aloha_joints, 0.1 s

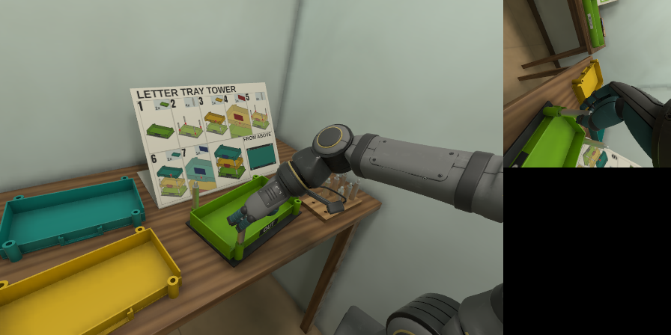R joints 22 -24 12 127 51 59 -119, 391 69 110, 46 -8 -88, 17 98 0, 8, tips 12 30 104, 18 52 105, 3 51 104. Torso joints 327. Camera 172 360 450, 52 -68 -51, -75 -66 12
[0.376, -0.419, 0.218, 2.217, 0.887, 1.031, -2.080, 0.10, 0.012, 0.030, 0.104, 0.018, 0.052, 0.105, 0.003, 0.051, 0.104, 0.327]

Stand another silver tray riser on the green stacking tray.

[0.372, -0.415, 0.216, 2.236, 0.895, 1.014, -2.098, 0.00, 0.012, 0.038, 0.102, 0.018, 0.049, 0.104, 0.003, 0.047, 0.102, 0.327]
